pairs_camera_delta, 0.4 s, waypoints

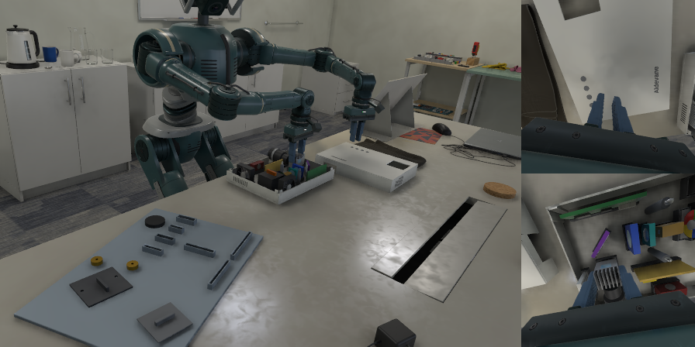R 122 -56 1458, -7 92 40, -66 26 -70, 38. L 353 -133 1574, -6 92 39, -91 11 -40, 16. Base. Camera 578, 7 -92 -40

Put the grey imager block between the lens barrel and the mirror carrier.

R: position x=-1 y=+8 z=+4 rotation rx=-0.4 ry=+0.4 rz=+0.0 grip=-4 | L: position x=+0 y=+0 z=+0
